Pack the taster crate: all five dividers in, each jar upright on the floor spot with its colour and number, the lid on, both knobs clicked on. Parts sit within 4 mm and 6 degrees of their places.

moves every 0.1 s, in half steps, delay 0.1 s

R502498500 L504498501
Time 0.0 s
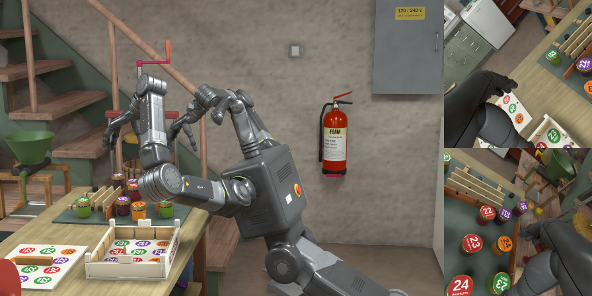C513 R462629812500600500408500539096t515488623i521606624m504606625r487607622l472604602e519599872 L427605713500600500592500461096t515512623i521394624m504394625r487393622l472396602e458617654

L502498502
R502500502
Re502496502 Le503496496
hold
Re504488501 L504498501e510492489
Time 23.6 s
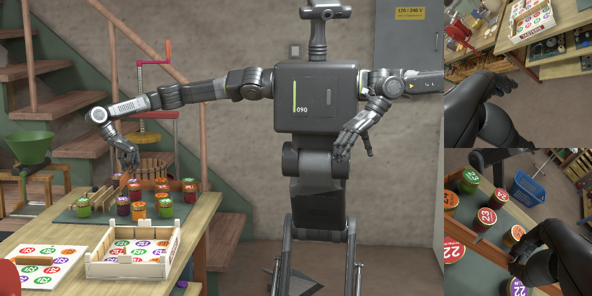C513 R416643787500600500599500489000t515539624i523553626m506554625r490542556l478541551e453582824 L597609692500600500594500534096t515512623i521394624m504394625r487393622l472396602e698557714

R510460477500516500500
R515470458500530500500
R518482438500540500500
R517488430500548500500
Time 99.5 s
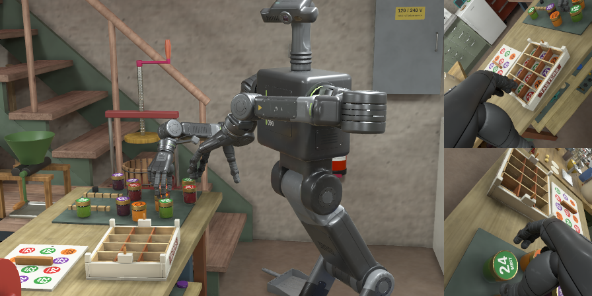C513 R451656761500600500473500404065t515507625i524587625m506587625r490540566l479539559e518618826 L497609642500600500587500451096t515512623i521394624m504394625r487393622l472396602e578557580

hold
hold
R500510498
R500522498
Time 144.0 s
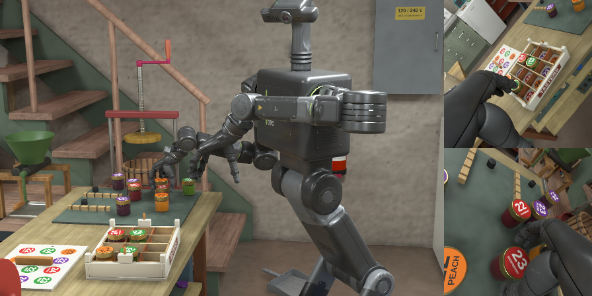C513 R444665802500600500414499551064t515507625i524587625m506586626r490540566l479539559e540636808 L497609642500600500587500451096t515512623i521394624m504394625r487393622l472396602e578557580

Ri500494501m500495500
Rt499504500i500495500m500495500
Rt499504500i500495500m500495500
Ri500495500m500495500
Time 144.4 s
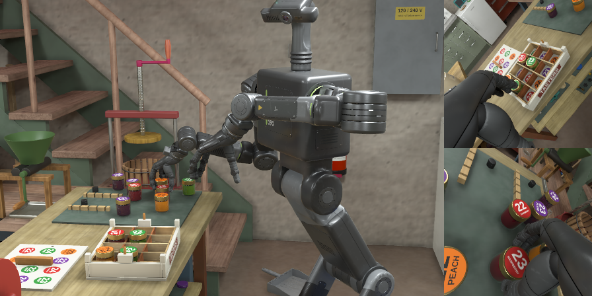C513 R444665802500600500414499551052t515513625i524579625m506580625r490540566l479539559e540636808 L497609642500600500587500451096t515512623i521394624m504394625r487393622l472396602e578557580

Rt500504500i500495500m501500500
Rt501500500i500499500m500499500
Rt501510499i499496499m500495499r500500499l500500499
Rt502520496i499491498m499490497r500500497l500500497
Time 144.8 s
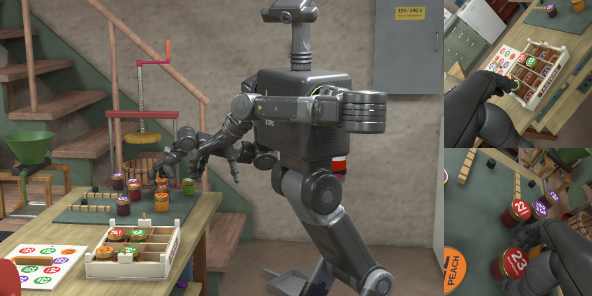C513 R444665802500600500414499551048t515514625i524577626m506578625r490540566l479539559e540636808 L497609642500600500587500451096t515512623i521394624m504394625r487393622l472396602e578557580

Rt502527494i498487498m500488497l501500497
Rr500500497
R498488500t501526494i499486498m500486497r500500497l501501498
R498470498l501500498
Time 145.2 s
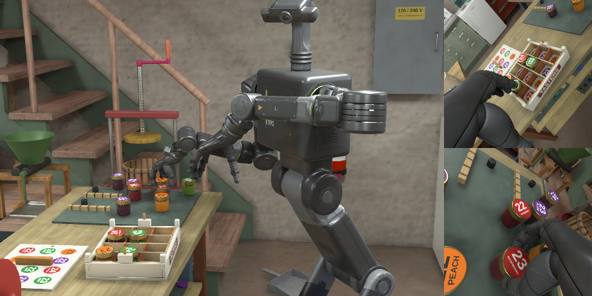C513 R444665802500600500414500551045t515517624i524576625m506577625r490540563l479539556e540636807 L497609642500600500587500451096t515512623i521394624m504394625r487393622l472396602e578557580

R497444493500496500500r500500497l500500498
R494418485500490500500i498486497r500500497l500500498
R484406463500482500500e443480529
R469408428500476500500m500487496r500501497l500501498e415480523
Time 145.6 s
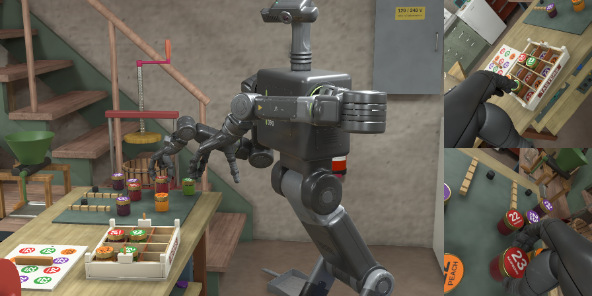C513 R444653800499600500412499547044t515517624i524575625m506576625r490540559l479540554e537634810 L497609642500600500587500451096t515512623i521394624m504394625r487393622l472396602e578557580

R461428399500472500500e399486509
R456450380500470500500
R458470368500468500500r499501499l500501499
R463484365500466500500
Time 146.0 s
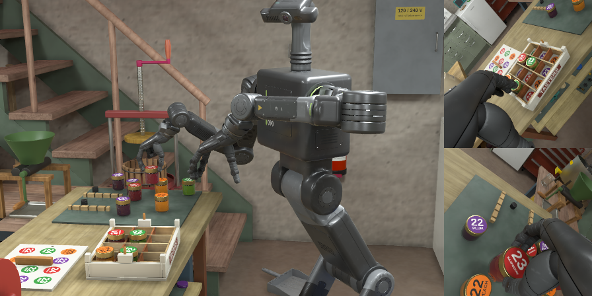C513 R436640779499600501404499528044t515516624i524575625m506576625r490541557l479541552e518631812 L497609642500600500587500451096t515512623i521394624m504394625r487393622l472396602e578557580

R467494361498464500500
R473496362498464500500r500501499
R478498357498464500500
R484498358498464500500
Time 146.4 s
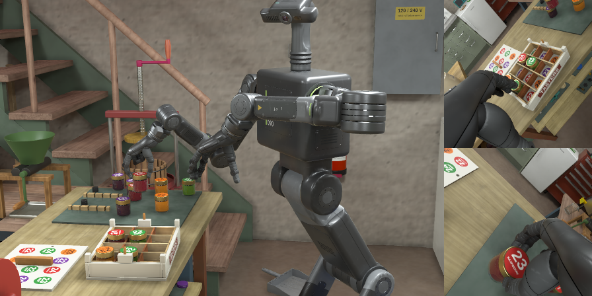C513 R429638751500600501400500504044t515516624i524575625m506576625r490542556l478542551e499631803 L497609642500600500587500451096t515512623i521394624m504394625r487393622l472396602e578557580

R488498354498464500500
R494498357498464502500
R500498358498464502500
R506498359498464500500
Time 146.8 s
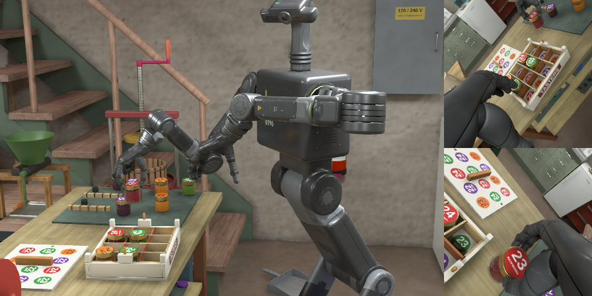C513 R427639722500600501402500478044t515516624i524575625m506576625r490542556l478542551e487632786 L497609642500600500587500451096t515512623i521394624m504394625r487393622l472396602e578557580

R510498358498464500500
R516498359498466500500
R522500362498468502500
R526504371498472502500
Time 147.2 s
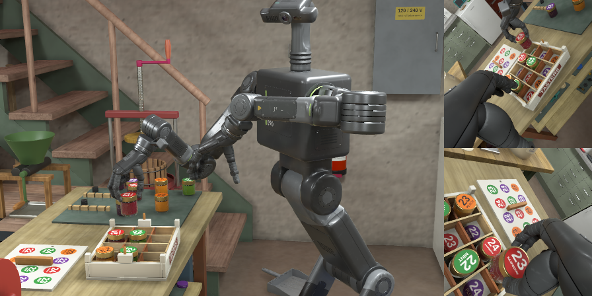C513 R429639693500600501411500455044t515516624i524575625m506576625r490542556l478542551e480632767 L497609641500600500587500451096t515512623i521394624m504394625r487393622l472396602e578557580

R526512385498474502500
R522522408498480500500e491486456
R518532438498484500500e489486482
R509534467498490500500e498496498
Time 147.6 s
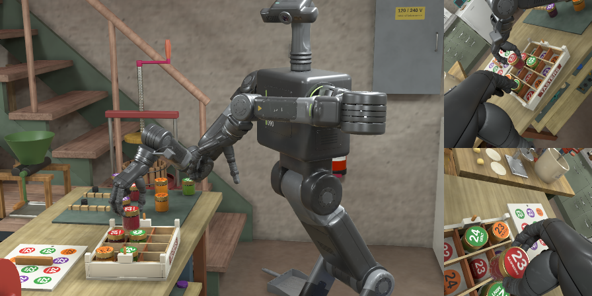C513 R434643670500600501419500441044t515516624i524575625m506576625r490542556l478542551e478629752 L497609641500600500587500451096t515512623i521394624m504394625r487393622l472396602e578557580

R506528489e506506503
hold
R502502502
hold
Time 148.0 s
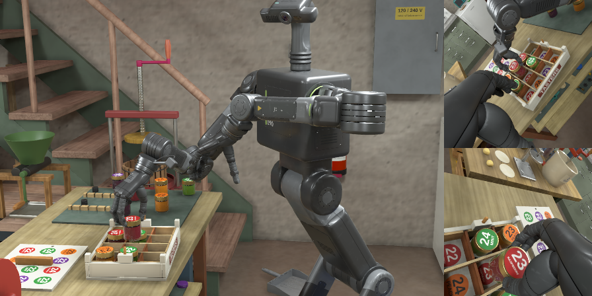C513 R435647668500600500421500438044t515516624i524575625m506576625r490542556l478542551e478629752 L497610641500600500587500451096t515512623i521394624m504394625r487393622l472396602e578557580

hold
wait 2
R503496505
R503496507
R503496507
